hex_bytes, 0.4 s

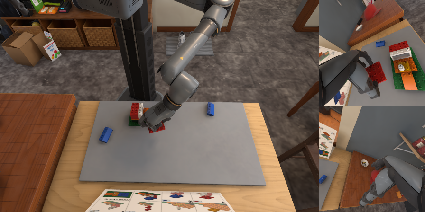R -420 268 480, 0 100 0, -45 0 -90, 96, tips 17 -13 122, 29 106 123, 6 107 125, -18 107 121. L -27 638 365, 1 100 1, 91 -2 42, 35, tips 17 -12 112, 27 -80 113, 6 -45 64, -14 -43 57. Base. Camera 743, -1 81 58, 100 2 0

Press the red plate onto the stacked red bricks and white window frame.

800800800800800800000800800800800800800800800800800800800C6E6A27A27F682BB59CCE800800800800800800800800800800800800800800800
